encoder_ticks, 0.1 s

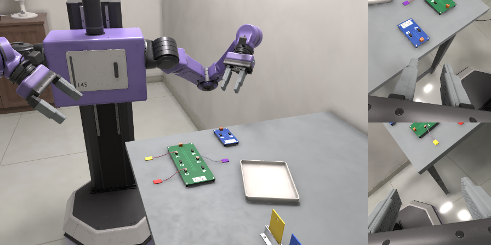R joints 91 65 109 127 96 70 -22, 412 -71 144, 14 72 -68, 92 -34 -18, 94. L joints 142 141 84 131 69 126 -80, 284 435 113, 57 -48 -67, -66 -75 -2, 37. Torso joints 562. Camera 1236 74 519, -86 18 -48, 20 98 1
3084,2786,3289,3497,3140,2847,1798,94,3662,3650,3007,3542,2832,3478,1138,37,562

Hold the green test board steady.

3132,2664,3248,3492,2974,2885,2014,94,3680,3512,2946,3549,2825,3457,1199,17,562
